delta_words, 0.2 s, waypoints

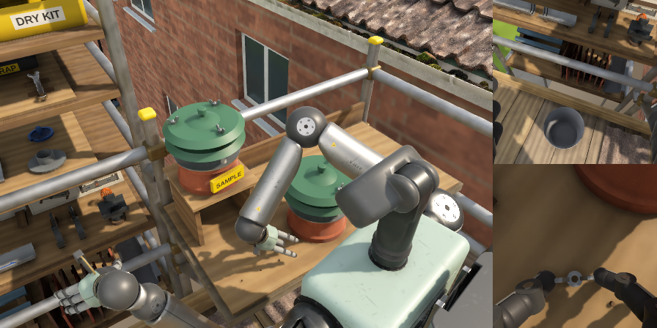R 41 990 814, 24 83 50, 93 -5 -37, 32, tips 0 -26 145, 23 81 144, 0 24 146, -23 85 142. L -407 812 554, -57 64 52, 67 0 74, 126, tips 0 76 145, 23 -74 146, 0 -74 147, -23 -74 146. Base. Camera 1052, -2 63 77, 100 4 0

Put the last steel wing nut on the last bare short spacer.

R right 4 up 43 near 5 ccw 5 close 14t500508498i500498501m500488496r500500500 L right 0 tipaway 0t500499500i500500500m500499500r500500500 B500500500
